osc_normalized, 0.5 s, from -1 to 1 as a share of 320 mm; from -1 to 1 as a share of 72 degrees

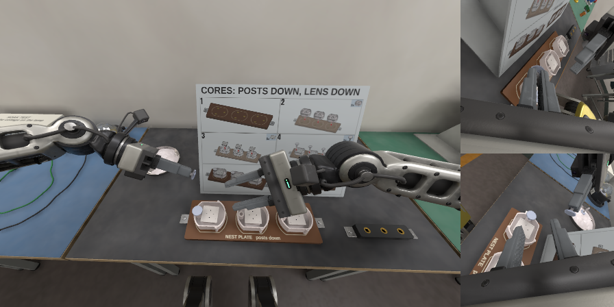R 281 -10 930, -1 89 -46, 71 33 62, 38. L 346 108 923, 0 -86 -51, -72 -35 60, 5. Base. Head 0 46. Camera 121 0 1216, 70 0 -72, 0 -100 0

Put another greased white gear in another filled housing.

[0.007, -0.085, 0.049, 0.326, -0.008, -0.001, 0.31, -0.161, -0.228, 0.065, -0.358, 0.005, 0.003, 1.00, 0.000, 0.000, 0.000, 0.000, 0.000]
